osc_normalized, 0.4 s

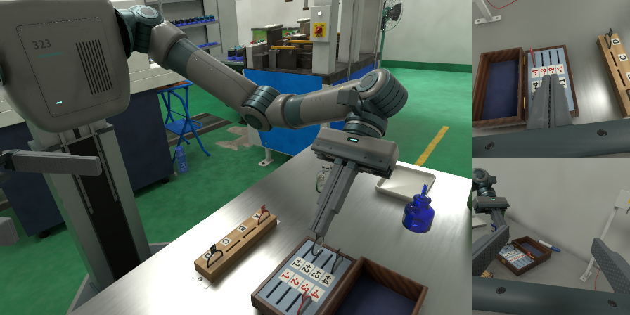R 589 -221 260, 81 58 -7, 58 -81 9, 128. L 751 76 90, 0 -76 -64, -100 0 0, 0. Camera 932 -271 428, -63 62 -47, 73 68 -9

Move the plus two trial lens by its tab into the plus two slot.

[0.000, 0.000, 0.000, 0.000, 0.000, 0.000, -1.00, 0.000, 0.000, -0.042, 0.000, 0.000, 0.000, 1.00]
